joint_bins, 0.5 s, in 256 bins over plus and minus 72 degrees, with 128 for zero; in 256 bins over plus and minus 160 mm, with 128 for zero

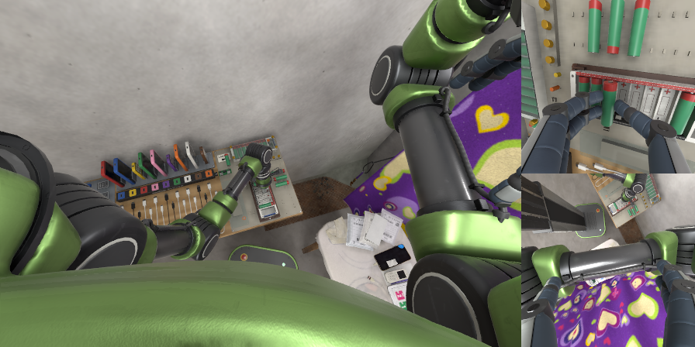R joints -3 76 130 -2 114 1, 271 -206 1622, 0 0 -100, 100 0 0, 126, tips 0 -75 146, 12 74 147, -12 74 147. L joints -20 4 81 19 -103 47, 451 72 906, 23 10 -97, -87 -42 -24, 13, tips 0 16 145, 12 -15 146, -12 -14 146. Torso joints 832. Base. Head 10 66. Camera 93 11 1814, 40 7 -91, 17 -99 0

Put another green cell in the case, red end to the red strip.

128 128 128 128 128 128 255 128 128 128 128 128 128 128 128 128 128 128 128 128 128 128 0 128 128 128 128 128 128 128 128 128 128 128 128 128 128 128
